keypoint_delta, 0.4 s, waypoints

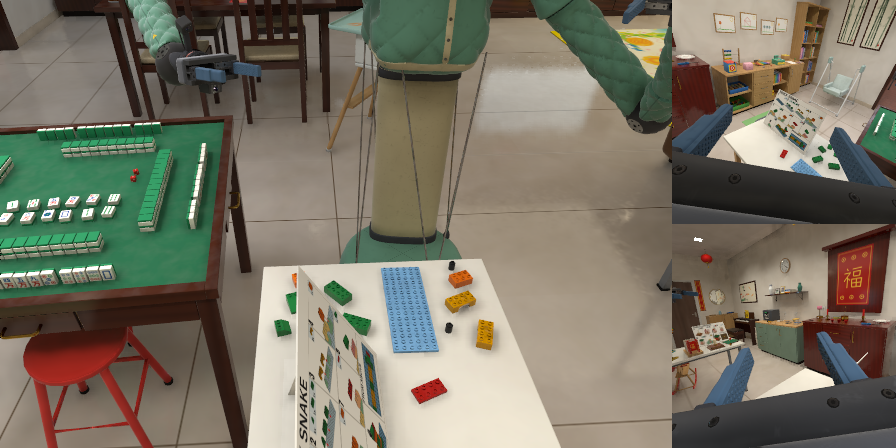R -183 352 902, 74 -16 -65, -67 -16 -72, 72. L 558 249 877, -68 15 -72, -71 11 70, 110. Camera 852, 0 62 79, 100 0 0

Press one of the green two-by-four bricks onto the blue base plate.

R585534462497490502511507508 L500500499499500501499500501
